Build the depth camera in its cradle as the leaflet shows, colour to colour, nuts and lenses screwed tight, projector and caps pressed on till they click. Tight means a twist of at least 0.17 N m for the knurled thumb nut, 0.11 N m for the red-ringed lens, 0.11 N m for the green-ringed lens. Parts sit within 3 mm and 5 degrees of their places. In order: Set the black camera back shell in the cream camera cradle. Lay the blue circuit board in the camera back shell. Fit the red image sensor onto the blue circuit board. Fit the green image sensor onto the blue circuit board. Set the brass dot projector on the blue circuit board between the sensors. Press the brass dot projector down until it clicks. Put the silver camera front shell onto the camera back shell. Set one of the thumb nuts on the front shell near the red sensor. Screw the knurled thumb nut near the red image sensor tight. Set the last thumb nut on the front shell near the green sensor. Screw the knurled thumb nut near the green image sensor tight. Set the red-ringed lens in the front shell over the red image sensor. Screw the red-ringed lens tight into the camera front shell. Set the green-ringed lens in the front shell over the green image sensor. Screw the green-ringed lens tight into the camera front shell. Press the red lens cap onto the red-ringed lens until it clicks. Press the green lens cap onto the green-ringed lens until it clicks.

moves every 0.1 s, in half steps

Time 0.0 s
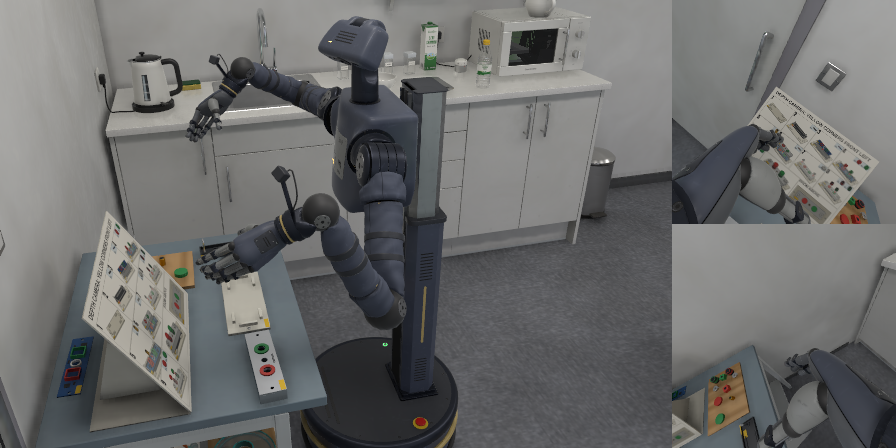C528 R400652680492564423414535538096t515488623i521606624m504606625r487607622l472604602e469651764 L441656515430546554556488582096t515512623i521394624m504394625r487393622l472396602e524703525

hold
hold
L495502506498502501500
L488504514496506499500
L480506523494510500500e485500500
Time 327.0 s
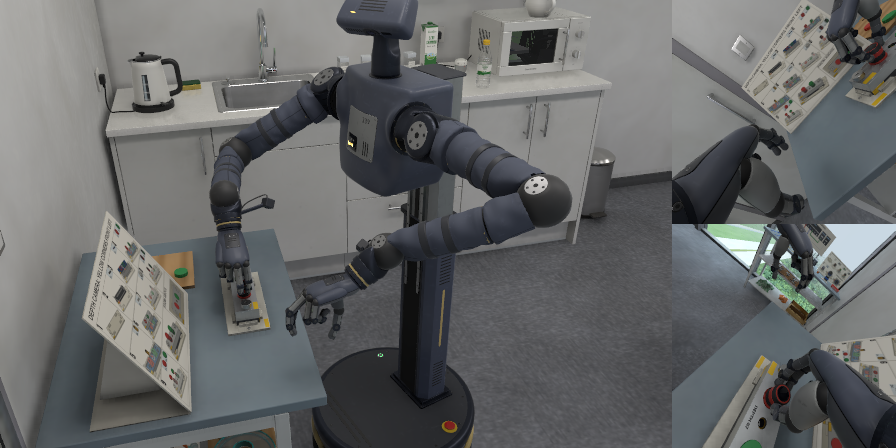C528 R441706555500600499522499403021t514526624i525563626m506562624r490543556l478542550e426661656 L485695497475594475595529513066t515494625i524413625m507413625r490460566l479461559e590621491

R500500500500522500500t505521494i498490497e585612491
R501500498501532502500t505523493i497488496m500494498e613614474
R502498499501544502500e644616457
R501500502500538500500t504522493e616578461
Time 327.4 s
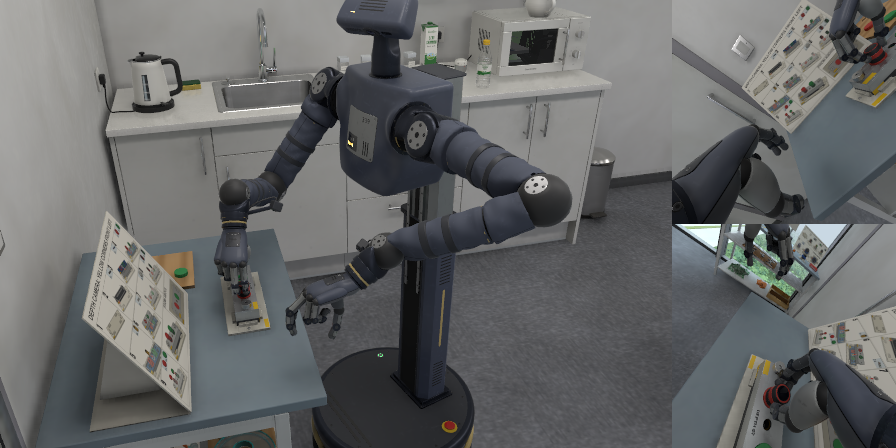C528 R441706555500600499496499400021t515527624i524563626m506562625r490543556l478542550e450686652 L486695497475594475595529513066t515494625i524413625m507413625r490460566l479461559e590621491

Rt504522493
hold
Rt504520494
Rt503514497i499491498m500497499
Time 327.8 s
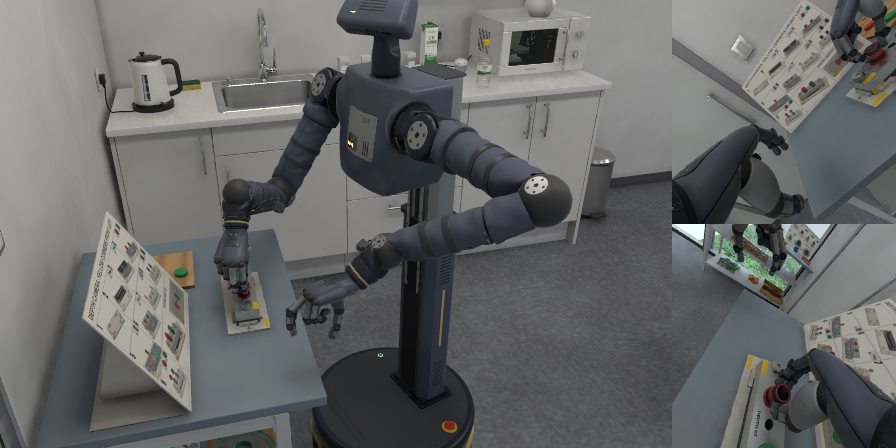C528 R441706555500600499493499400021t515527624i524564626m506563625r490543556l478542550e456690650 L485695497475594475595529513066t515494625i524413625m507413625r490460566l479461559e590621491

Rt501506499i499496499m500499500
R500500500502498499500t499500500i499500500m500501500
R500500500502496499500t500499500i500502500m500502500
R500500500500496500500t500497500i500503500m500503500
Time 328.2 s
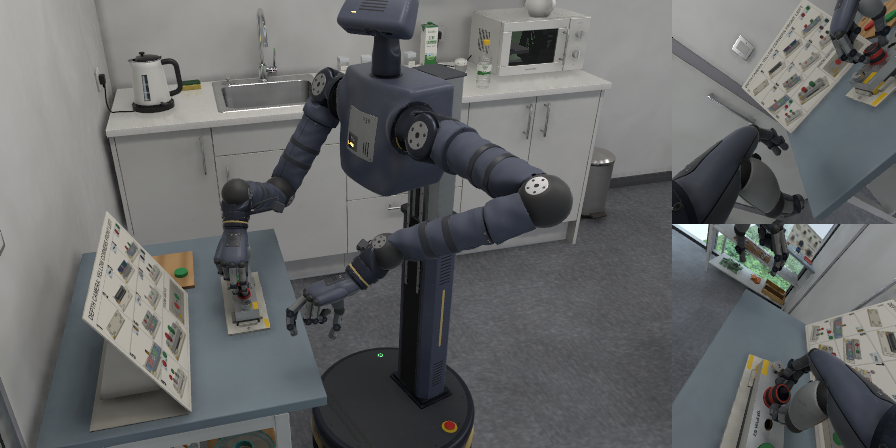C528 R441706555500600500495500400025t515525625i524566626m506564625r490543556l478542550e456689649 L486695497475594475595529513066t515494625i524413625m507413625r490460566l479461559e590621491

R501500502500480500500t500497500i500504500m500504500
R501500502500458500500t500496499i500506499m500505500r500499502l500499501
R500502500500432500500t500499500i500504499r500500504l501498505
R500500500500408500500r500499504l500498504
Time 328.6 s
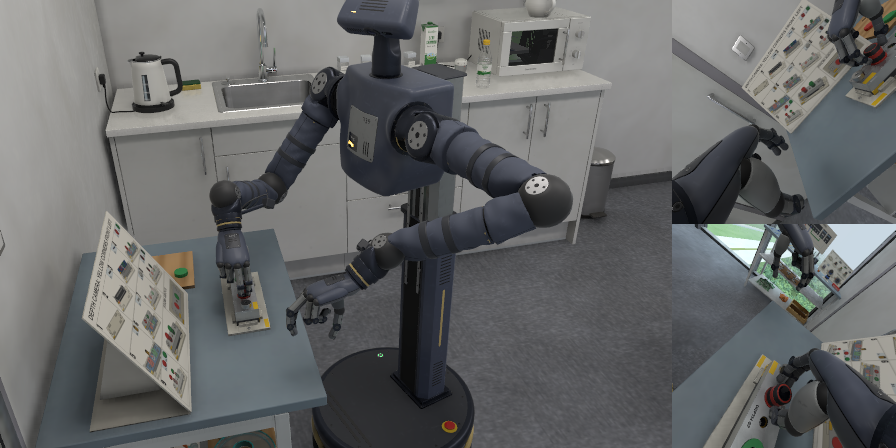C528 R441706555499600500532501405033t515522624i524571625m506570625r490543559l478540553e451686649 L486695497475594475595529513066t515494625i524413625m507413625r490460566l479461559e590621491

R498500501500394500500m500501500r500497504l501499506e435438463
R500498500499390498500t500501500r500497504
R500498500499390498500i500499500r500499504l501500504e452426431
R504498499499388498500r500501503l500500502e450406425
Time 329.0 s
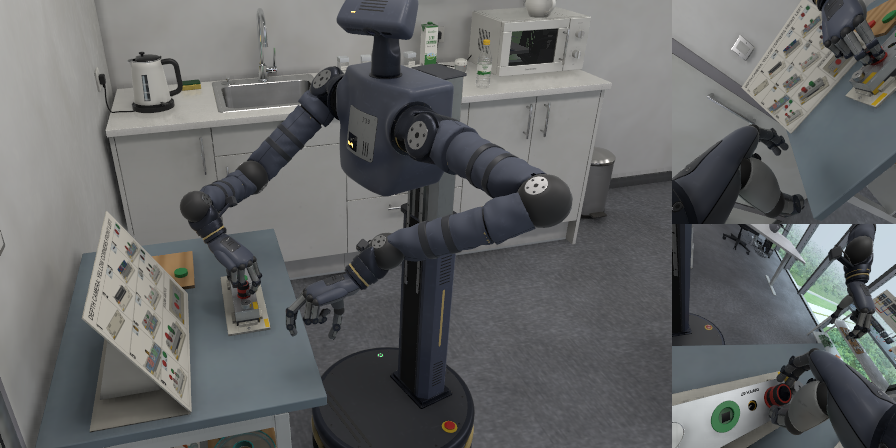C528 R441706555500600500586500449033t515523625i524571625m506570625r490540563l479539558e439672638 L486695497475594475595529513066t515494625i524413625m507413625r490460566l479461559e590621491

R500498500500388500500r500500502e457392419
R496498501500390500500r500500502e479396410
R499500502502392499500e503402405
R501498502502392499500e522408406
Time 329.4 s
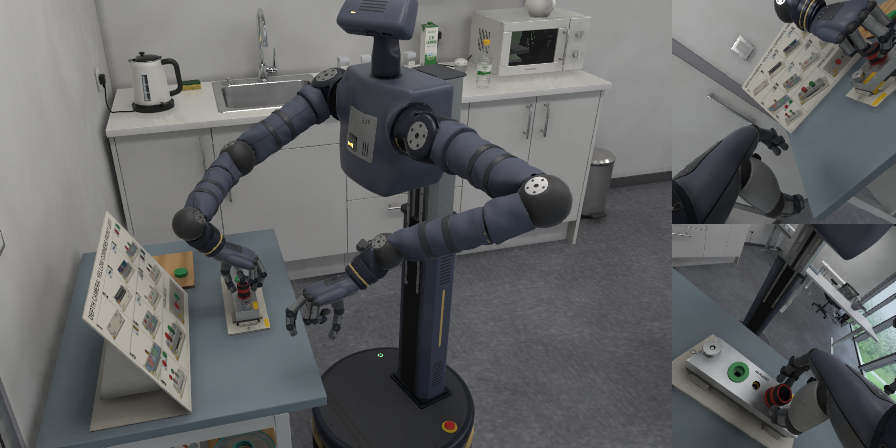C528 R441706555500600500593500538032t515523625i524570625m506570625r490540566l478539559e434650620 L485695497475594475595529513066t515494625i524413625m507413625r490460566l479461559e590621491

R498498501500390500500
R498498501500390500500
R500500500500406500500
R500500500500428500500
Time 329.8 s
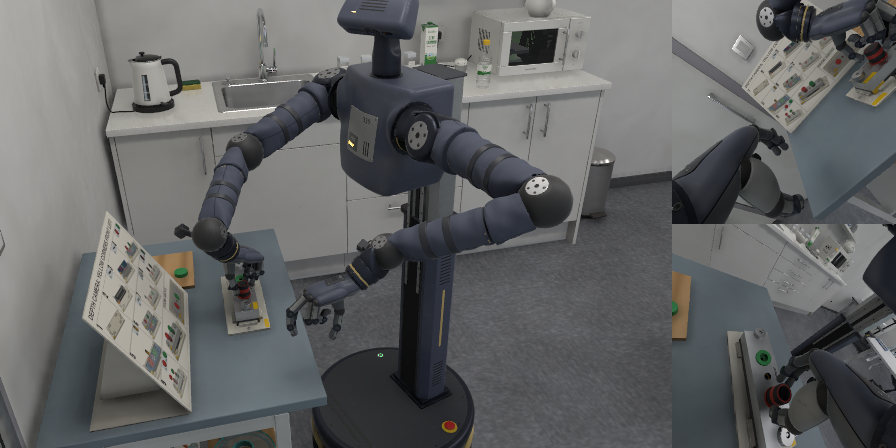C528 R441706555500600500543500590032t515523625i524570625m506570625r490540566l478539559e441641606 L486695496475594475595529513066t515494625i524413625m507413625r490460566l479461559e590621491

R501502502500456500500
R500500500501482502500
hold
hold
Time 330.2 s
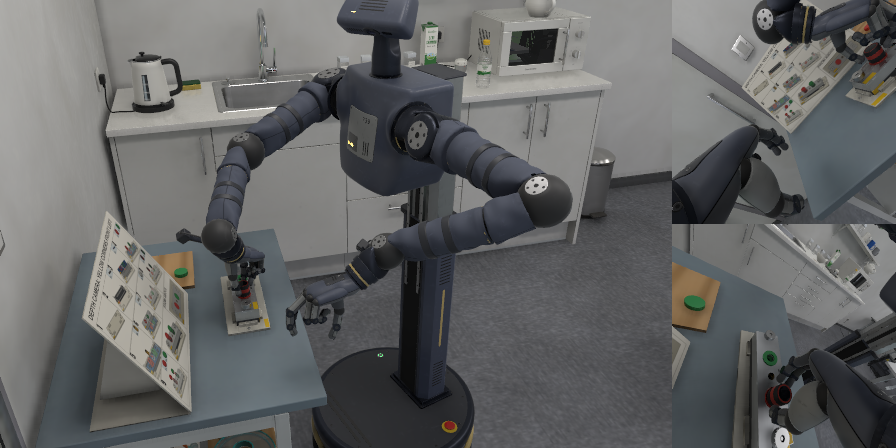C528 R441706555500600500531500595032t515523625i524570625m506570625r490540566l478539559e442640605 L486695497475594475595529513066t515494625i524413625m507413625r490460566l479461559e590621491

R500500500500502500500t500502500i500498500m500499500
Rt500506500i500495500m500495500
R501500502500504500500i500495500
R501500502500506500500t500505500i500495500m500495500
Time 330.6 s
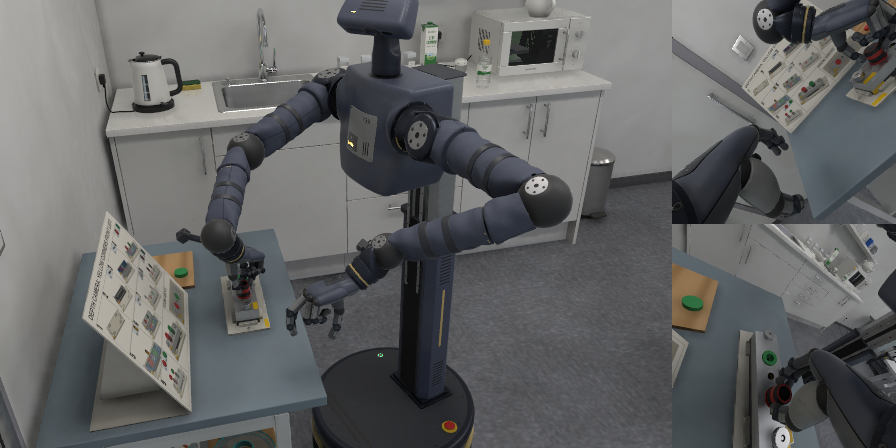C528 R441706555500600500533500594025t515526625i524566625m506566625r490540566l478539559e442640605 L486695497475594475595529513066t515494625i524413625m507413625r490460566l479461559e590621491

R501500502500510500500t500500499i500495500m500495500
R500500500500516500500i500495500m501500500
R500500500500534500500t501509498i499497499m500497499r500500499
R500500500500556500500t502518496i499495498m500494497r500500497l501500498
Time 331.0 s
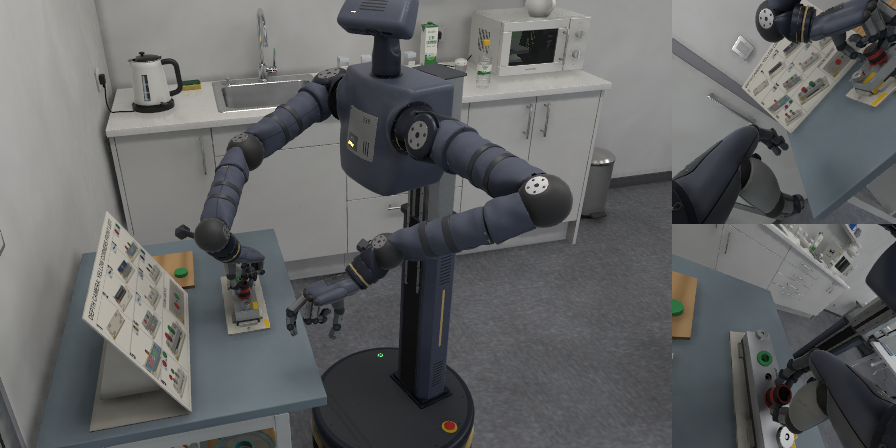C528 R441706555499600500551500586023t515527624i524564626m506566626r490540566l478539559e442641605 L486695497475594475595529513066t515494625i524413625m507413625r490460566l479461559e590621491

R500502500498580501500t502520495i498494497m499492496
R500502500498598499500t502515496i499494498m500493497r500500497l501500497
R502500499499604498500t502515496i499492498m500492497r500500497e451518573
R502500499499606498500t501517495m500491497l500500498
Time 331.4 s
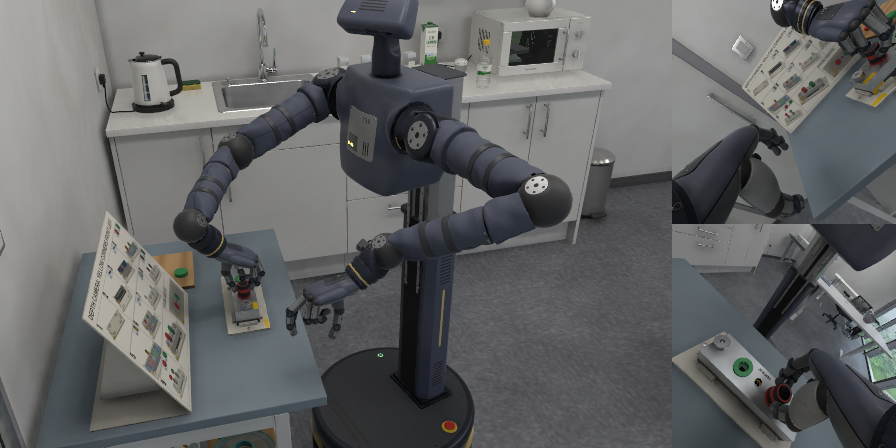C528 R441706555500600500595500532022t516528624i524564625m507565625r490540562l479539556e434644616 L486695497475594475595529513066t515494625i524413625m507413625r490460566l479461559e590621491

R500500500500606500500t501518495i498491497r500500497l500500498
R500500500500606500500t501519494i498490497m499490496l500500498
R500500500498606501500r500501497l500501498
R499500498498606499500t501520494l500501498
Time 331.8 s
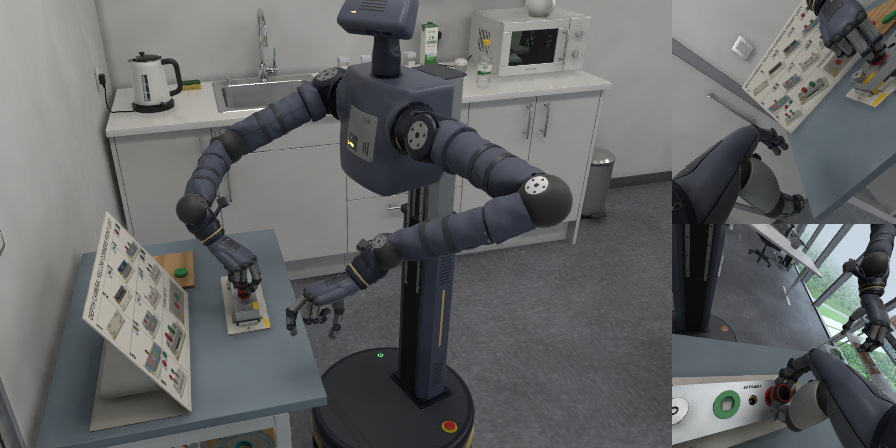C528 R441706555499600501590501456021t515528624i524564625m506565625r490541559l479540553e424649637 L486695497475594475595529513066t515494625i524413625m507413625r490460566l479461559e590621491

R499500498498602499500r500501498l500501498
R499500498498596499500
R501500498499572498500r499501498l500501499
R501500498499542498500
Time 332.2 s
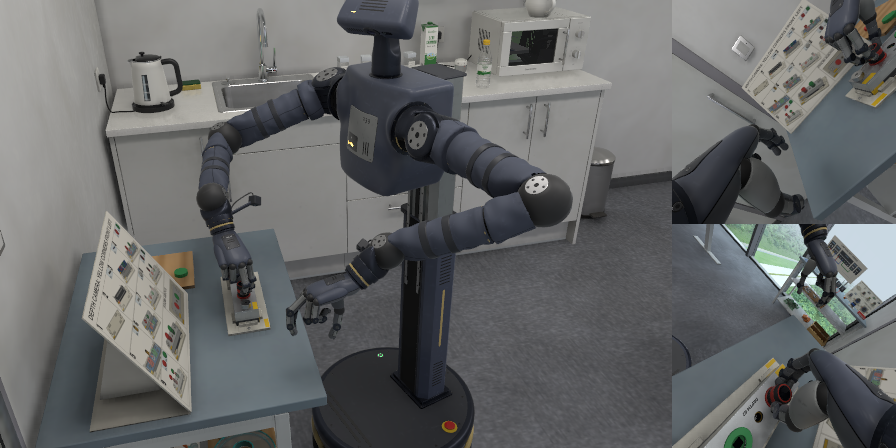C528 R441706555500600500549500413021t515528624i524564625m506565625r490542557l478541552e421649652 L486695497475593475595529513066t515494625i524413625m507413625r490460566l479461559e590621491

R499500498500526500500e502510514
R499500498500522500500t502520494r500502499
R499500498500522500500e507520510
R499500498498520501500
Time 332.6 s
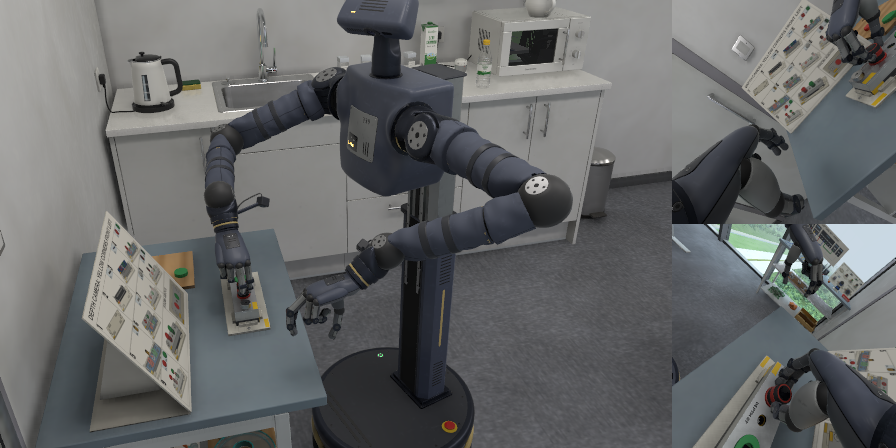C528 R441706555500600500533500406021t515528624i524564625m506565625r490543556l478542551e421651655 L486695497475594475595529513066t515494625i524413625m507413625r490460566l479461559e590621491

R503498495498520501500e517538507
R506498492500518500500e549592502
R501498498500520500500e577624498
R499500498500524500500e584614494
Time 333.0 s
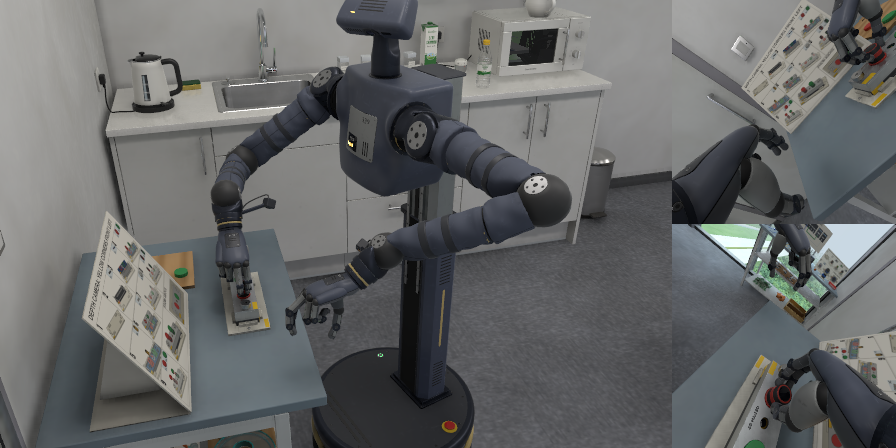C528 R441706555500600499519499402021t515527624i524563625m506564625r490543556l478542551e430667657 L485695497475594475595529513066t515494625i524413625m507413625r490460566l479461559e590621491

R501500496500532500500e610614475
R499500498501542502500e644618457
R498502501500538500500e623584459
R498502501502520499500
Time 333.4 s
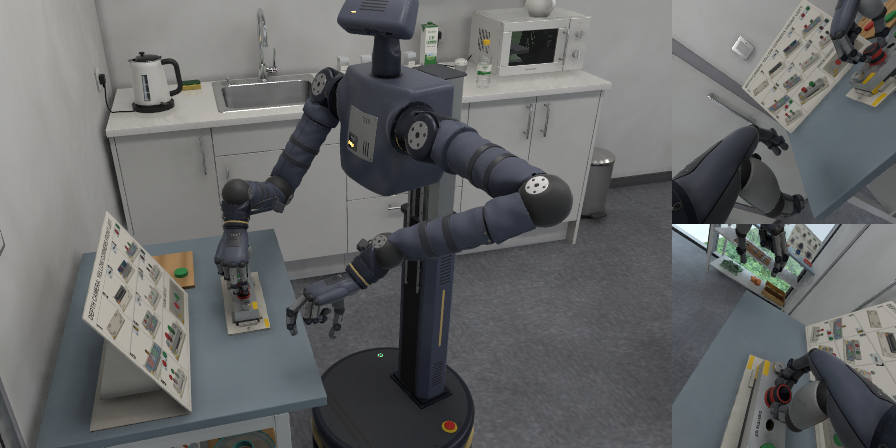C528 R441706555500600499493499400021t515527624i524563625m506564625r490543556l478542551e455689650 L486694497475593475595529513066t515494625i524413625m507413625r490460566l479461559e590621491

hold
hold
Rt503520494i498492497m500492497
Rt501510498i499496499m500496499
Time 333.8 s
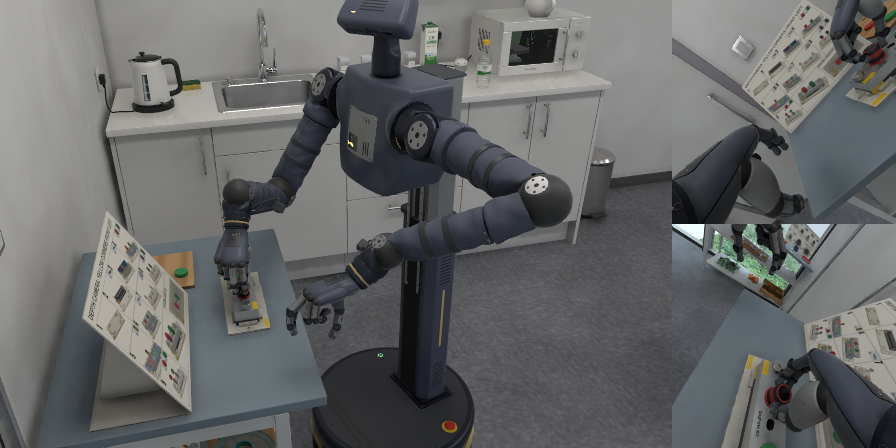C528 R441706555500600500493500400021t516528624i524563625m506564625r490543556l478542551e456690650 L486695497475594475595529513066t515494625i524413625m507413625r490460566l479461559e590621491

R500502500500496500500t499500500i500499500m499500500
Rt499498500i500501500m500501500
R500502500500492500500t499497500i500502500m500503500
R500500500500472500500t500496500i500504500m500504500
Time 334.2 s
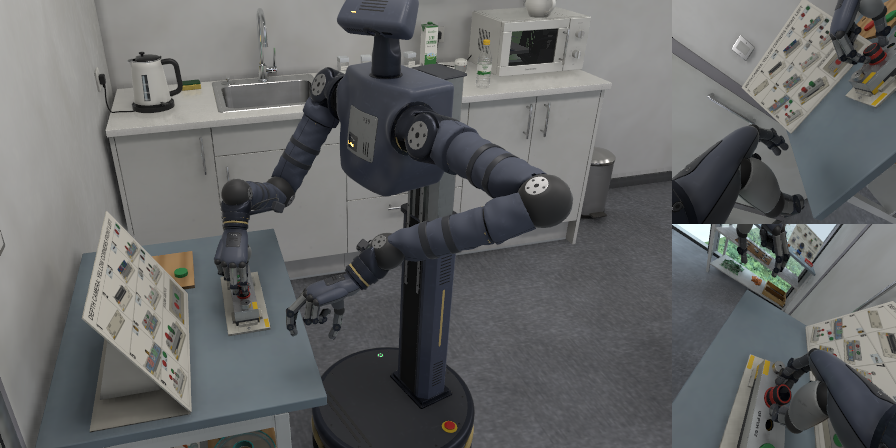C528 R441706555500600499498499400027t515524625i524565625m506567625r490543556l478542551e456689650 L486695497475594475595529513066t515494625i524413625m507413625r490460566l479461559e590621491

R501500502502450499500i500506500m500504500r500498502l500499502
R501502502502424499500t500499500r500499504l501497503
R502502499500402500500r500498507l501498505e438448473
R500500500500392500500l500499503
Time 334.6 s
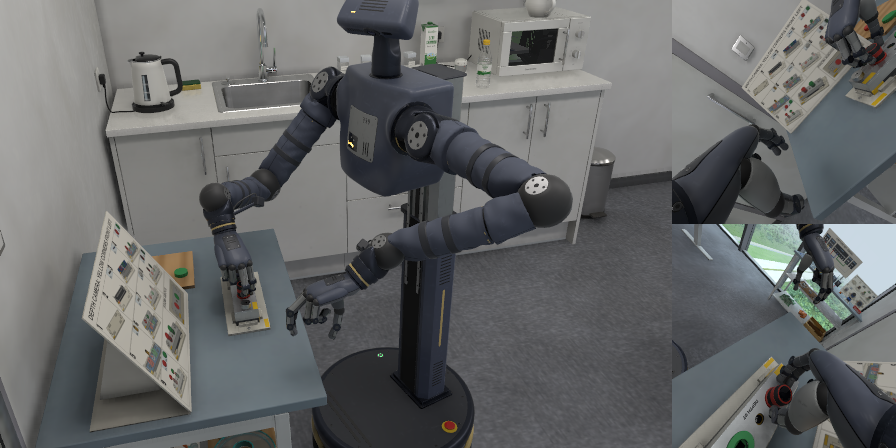C528 R441706555499600500555501417033t515523625i524571625m506570625r490541561l479539555e446682647 L486695497475594475595529513066t515494625i524413625m507413625r490460566l479461559e590621491

R498498501499390498500m500501500r500500504l500500502
R502498499499388498500r500500502l500500502e451418429
R504498499499388498500r500500502e448398426
R501498502500390500500l501500502e463394417
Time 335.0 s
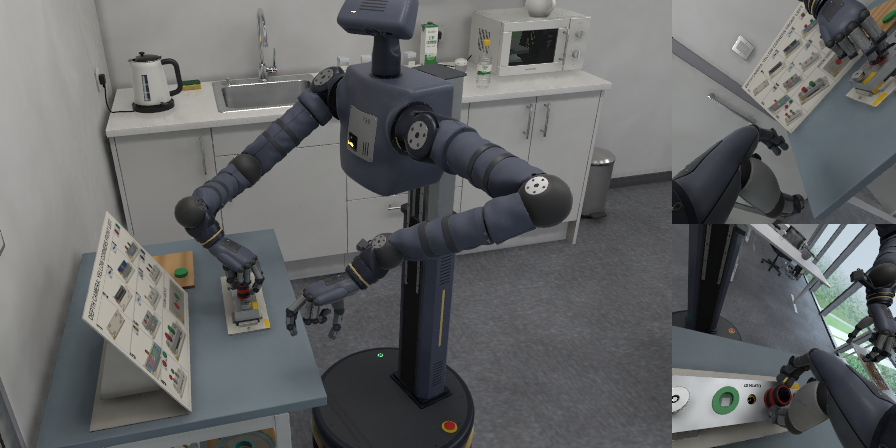C528 R441706555500600500599500484033t515523625i524571625m506571625r490541564l478539558e435665633 L486695496475594475595529513066t515494625i524413625m507413625r490460566l479461559e590621491

R499498502502390499500r500500502l501500502e487396408
R500498500502390499500r500499501e510402401
R498498501500392500500r500499501e524414407
R498500501500392500500
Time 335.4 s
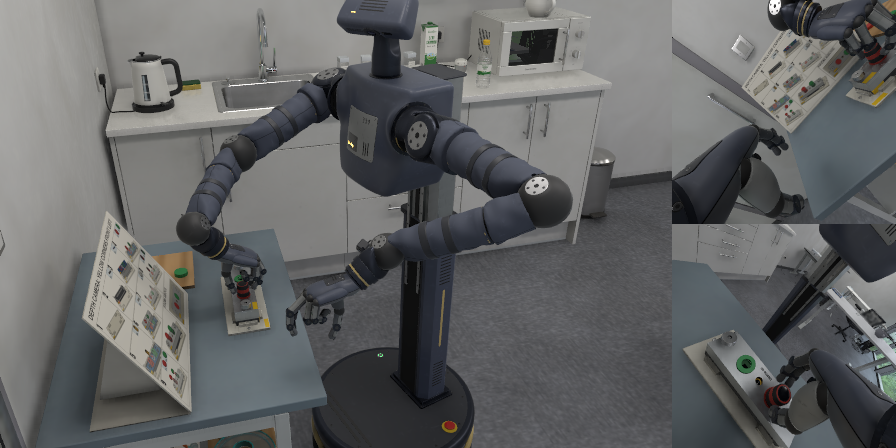C528 R441706555500600500579500561033t515523625i524571625m506571625r490540566l479539559e436644613 L486695496475594475595529513066t515494625i524413625m507413625r490460566l479461559e590621491

R498500501500394500500
R500500500500412500500
R501500502500434500500
R501500502502464499500
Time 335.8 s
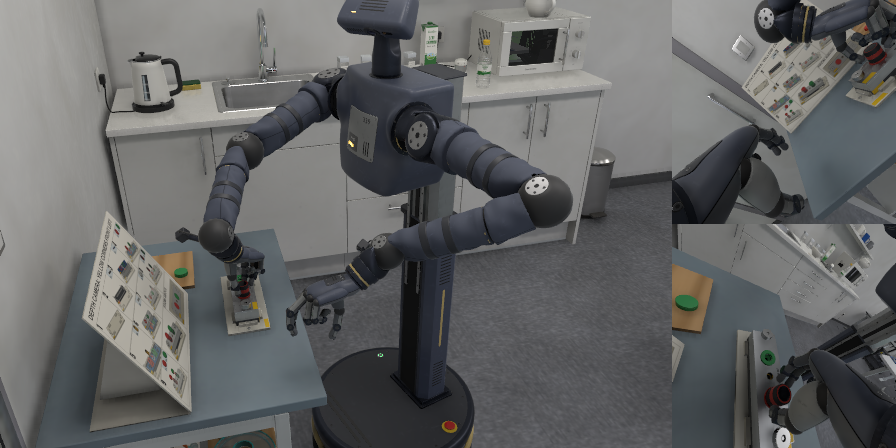C528 R441706555500600500533500595033t515523625i524571625m506571625r490540566l479539559e442640605 L486695496475594475595529513066t515494625i524413625m507413625r490460566l479461559e590621491

hold
hold
hold
Rt500506500i499495500m500495500
R500500500498502501500
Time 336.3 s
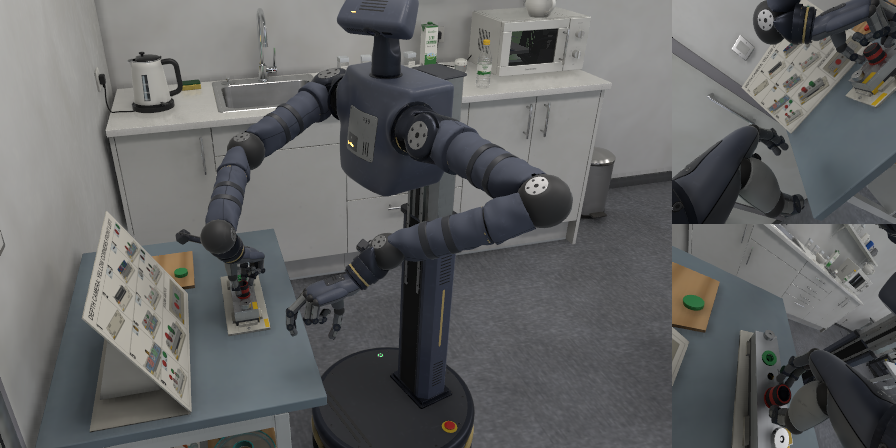C528 R441706555500600500531499595031t515524625i524570625m506570625r490540566l479539559e442639604 L486695497475594475595529513066t515494625i524413625m507413625r490460566l479461559e590621491

R500500500498504501500t500506500i500495500m500495500
R501500502500506500500t500500499i500495500m500495500
R501500502500508500500i500495500m500495500
R500500500500516500500i500499500m500495500
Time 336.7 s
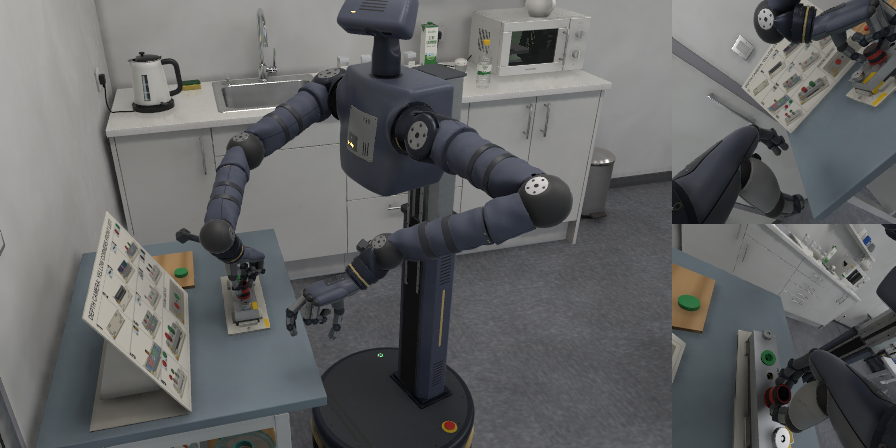C528 R441706555500600500535500594024t515525624i524564626m506564626r490540566l479539559e442640605 L486695496475594475595529513066t515494625i524413625m507413625r490460566l479461559e590621491

R500500500500536500500t501510498i500497499m500498499r500500499
R500500500500556500500t502518496i499494498m500495497r500500497l500500498
R500500500500576500500t502524494i498491497m500492496
R500500500500590500500t502522494i498491497m500491496r500500497l501500497
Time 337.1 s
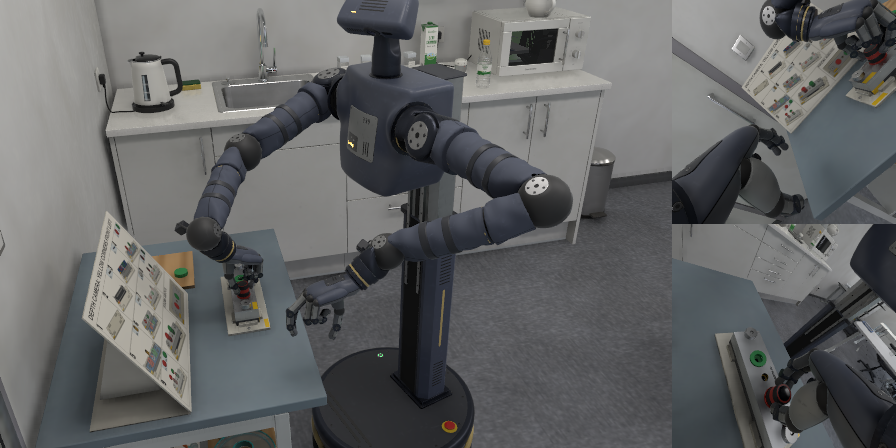C528 R441706555500600500562500579022t515527624i524564626m506564625r490540564l479539558e439642608 L486695496475594475595529513066t515494625i524413625m507413625r490460566l479461559e590621491

R501500502500598500500i498490497m500490496r500500497
R501500502498598501500r500500497l501501497
R500500500498598501500r500500497
R500500500499598498500
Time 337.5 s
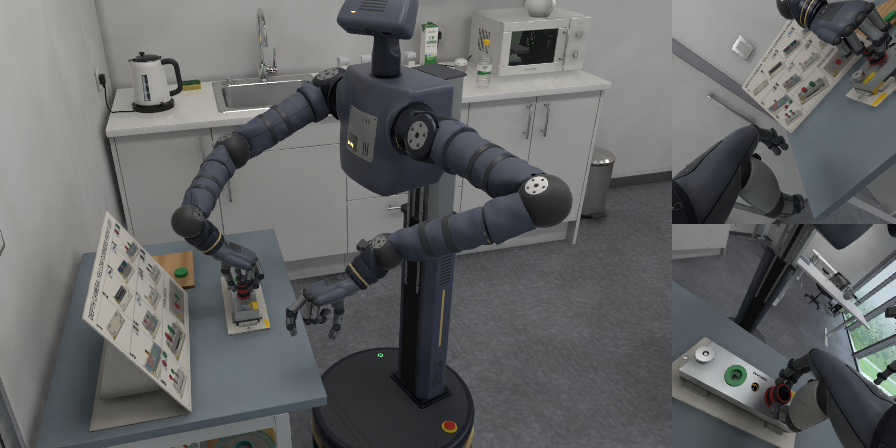C528 R441706555499600500600501510021t514528624i524564626m506564625r490540560l479540555e429647624 L486695497475594475595529513066t515494625i524413625m507413625r490460566l479461559e590621491

R500500500499598498500t503520494r500501497l500500498
R500500500498598501500
R500500500498598501500
R500500500498598501500r499501498l500501498
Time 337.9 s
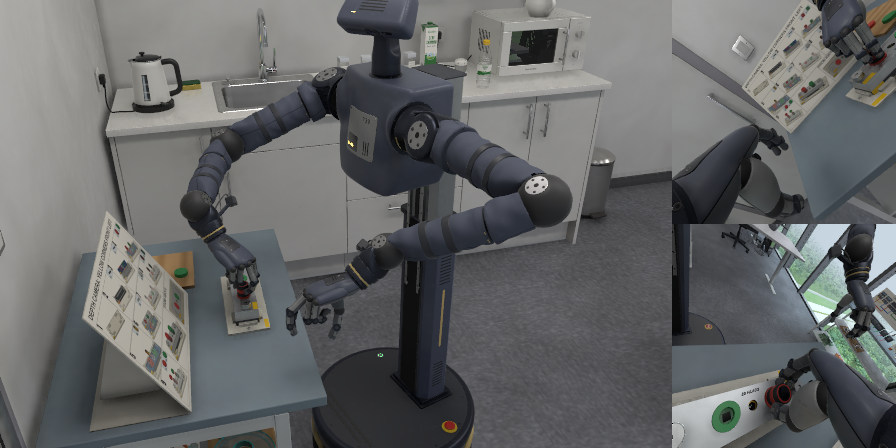C528 R441706555499600500581501441021t513528624i524563625m507565626r490541558l479540553e423650644 L486695497475594475595529513066t515494625i524413625m507413625r490460566l479461559e590621491

R500500500499592498500
R499500498498580499500t508520494m499488495r500501499
R498500499498558499500
R499500498500534500500t513520494r500502499l500501500e502508514
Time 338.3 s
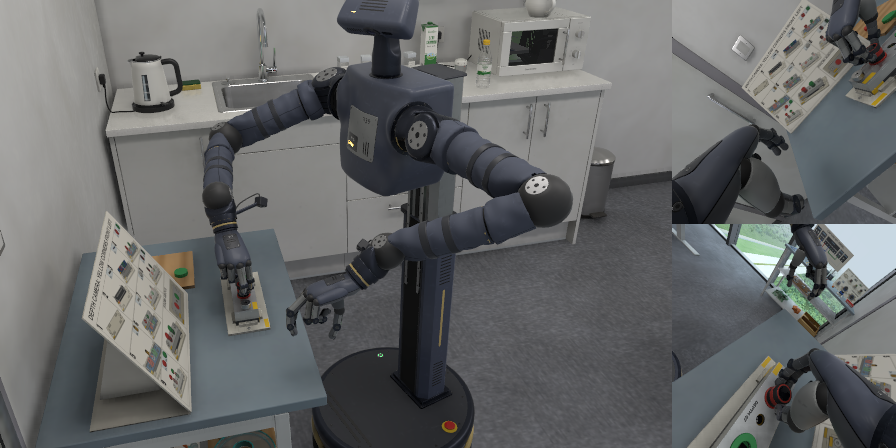C528 R441706555500600499537500407020t508529624i524563625m507564625r490542556l478541551e421649655 L486695497475594475595529513066t515494625i524413625m507413625r490460566l479461559e590621491

R503498497500522500500e517542507
R505498496500520500500e550600508
R504498499500522500500t514521494i498490497m499492497e574624503
R502502501500526500500e586618493
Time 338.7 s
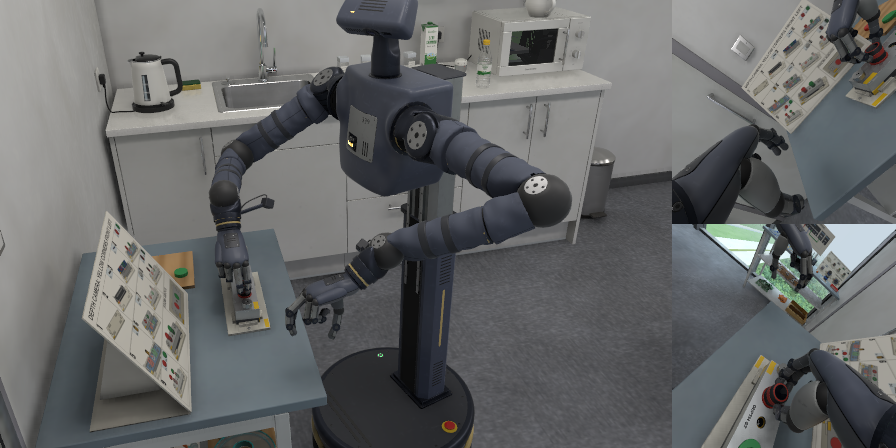C528 R441706554500600499522499402018t511528624i524564626m506559624r490543556l478542551e430666656 L485694497475594475595529513066t515494625i524413625m507413625r490460566l479461559e590621491

R502502499500532500500t512521494i498488496m500497499e609618480
R502504501502536499500e620608468
R505504503502524499500e580562476
R506504500i497486495
